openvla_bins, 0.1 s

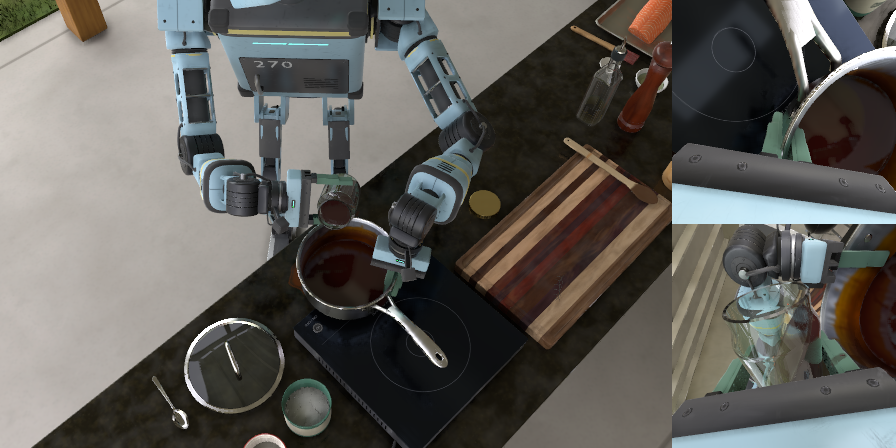R 18 -49 1420, 99 3 11, -9 87 49, 77. L 117 136 1453, -15 73 67, -97 -26 6, 7. Camera 1421, 0 -52 -85

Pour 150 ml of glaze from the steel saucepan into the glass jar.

128 128 128 128 128 128 156 128 128 128 128 128 128 0
